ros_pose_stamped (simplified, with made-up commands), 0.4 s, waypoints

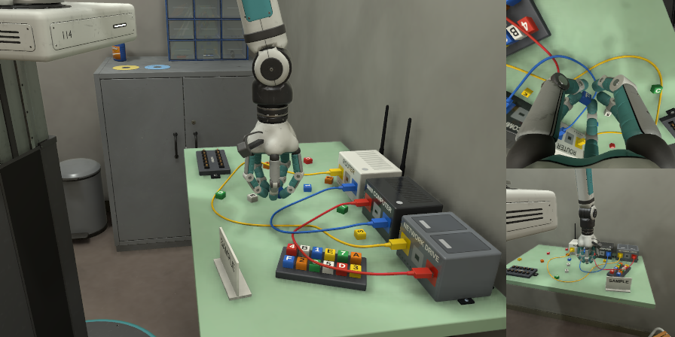R 514 61 78, 3 0 -100, -27 96 -1, 24, tips 0 -20 145, 17 -5 145, 11 15 144, -11 20 146, -21 -9 146. Base. Camera 658 -753 472, -20 90 -39, 97 23 1
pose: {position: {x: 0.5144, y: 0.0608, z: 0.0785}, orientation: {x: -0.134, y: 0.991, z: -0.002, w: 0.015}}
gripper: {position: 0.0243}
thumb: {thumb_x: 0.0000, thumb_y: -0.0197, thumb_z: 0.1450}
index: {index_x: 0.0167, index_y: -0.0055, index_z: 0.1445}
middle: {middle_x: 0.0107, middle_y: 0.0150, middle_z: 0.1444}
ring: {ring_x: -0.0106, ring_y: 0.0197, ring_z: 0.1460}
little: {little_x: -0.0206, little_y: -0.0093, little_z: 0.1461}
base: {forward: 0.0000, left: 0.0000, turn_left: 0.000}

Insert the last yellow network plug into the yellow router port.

pose: {position: {x: 0.5270, y: 0.0780, z: 0.0807}, orientation: {x: 0.007, y: 0.999, z: 0.017, w: -0.029}}
gripper: {position: 0.0227}
thumb: {thumb_x: 0.0000, thumb_y: -0.0213, thumb_z: 0.1464}
index: {index_x: 0.0201, index_y: -0.0064, index_z: 0.1461}
middle: {middle_x: 0.0129, middle_y: 0.0174, middle_z: 0.1460}
ring: {ring_x: -0.0112, ring_y: 0.0180, ring_z: 0.1461}
little: {little_x: -0.0204, little_y: -0.0068, little_z: 0.1462}
base: {forward: 0.0002, left: 0.0001, turn_left: 0.000}
